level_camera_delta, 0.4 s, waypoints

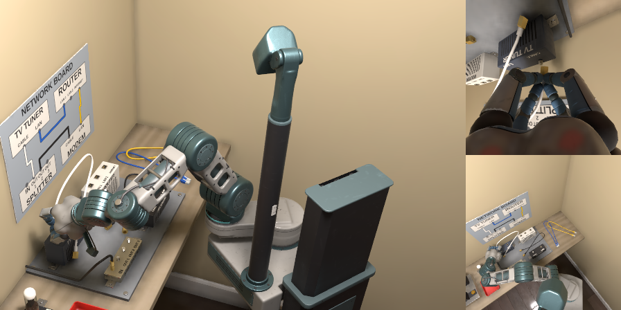R -381 1166 1184, -55 68 48, -81 -58 -12, 8, tips 0 -14 157, 13 0 157, 0 13 156, -14 0 156. Base. Camera 1312, 4 61 79, 100 -7 0

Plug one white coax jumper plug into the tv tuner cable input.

R500500500500500500492i501500500m500490495r510500495 B500500500
